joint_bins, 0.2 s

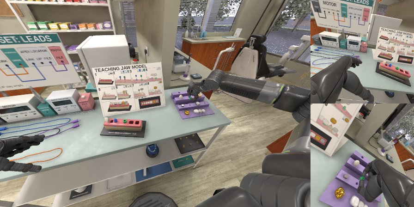R joints 115 77 -118 102 70 -52 42, 498 -435 89, 1 2 -100, 99 -15 0, 2, tips 18 34 106, 18 58 108, 7 45 63, -10 42 57, -21 41 52. L joints 85 104 -82 140 80 -34 74, 355 266 173, 18 -68 -71, -97 -26 0, 96, tips 15 12 123, 21 -106 124, 4 -106 125, -13 -107 122, -28 -104 102. Torso joints 294. Base. Head -21 39. Camera 89 -30 512, 70 -27 -66, -35 -94 1

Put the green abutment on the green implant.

129 127 138 141 135 124 151 0 128 128 128 128 128 128 128 128 128 128 128 128 128 129 127 128 128 128 128 128 128 128 255 128 128 128 128 128 128 128 128 128 128 128 128 128 128 128 128 128 128 128 128 128
